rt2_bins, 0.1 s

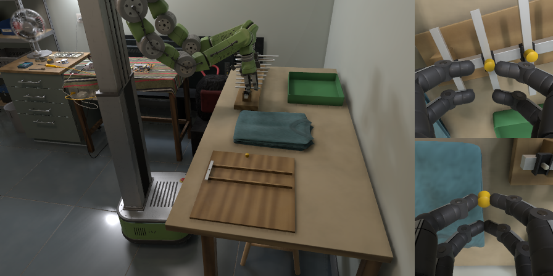R 570 5 157, 19 -3 -98, 13 99 0, 11, tips 18 -13 146, 18 14 146, -18 5 145, -18 -6 145. L 557 206 141, 1 -1 -100, 41 91 0, 20, tips 18 18 131, 18 -18 131, -18 -18 130, -18 18 131. Base. Camera 469 -1478 827, -8 84 -54, 100 6 -4

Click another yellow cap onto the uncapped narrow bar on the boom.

0 128 149 125 128 128 127 255 128 128 128 128 128 128 128 128 128 128 128 128 117 145 131 127 128 107 215 128 128 128 128 128 128 128 128 128 128 128 128 128 128 128
